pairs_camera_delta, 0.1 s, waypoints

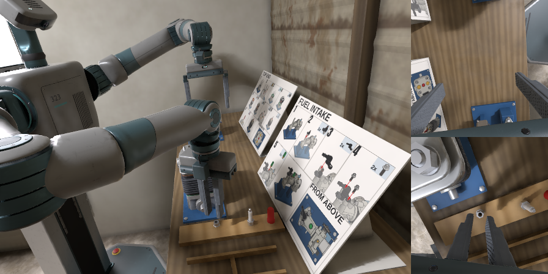R 22 190 647, 12 91 39, 89 7 -45, 22. L 14 -113 949, 13 91 39, -99 14 -1, 126. Base. Camera 493, -13 -91 -39

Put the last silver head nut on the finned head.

R: position x=+2 y=+9 z=+6 rotation rx=+0.1 ry=+0.7 rz=+0.3 | L: position x=+0 y=+0 z=+0 rotation rx=+0.3 ry=+0.2 rz=+0.3 | base forward=+0 left=+0 turn_left=+0.0
